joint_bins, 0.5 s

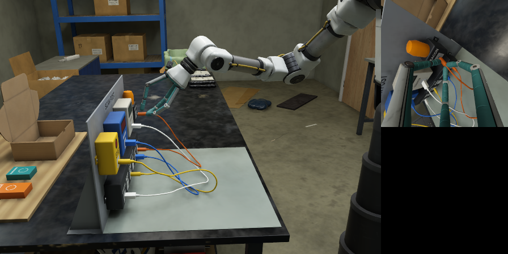R joints 26 38 -32 105 27 -64 -154, 711 -258 178, 69 14 -71, -70 -14 -70, 13, tips 0 -17 199, 6 9 198, -7 8 199. Torso joints 464. Camera 453 831 541, 9 -93 -36, -100 -9 -2

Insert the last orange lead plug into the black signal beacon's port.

131 127 127 125 129 128 127 52 128 128 128 128 128 128 128 128 128 128
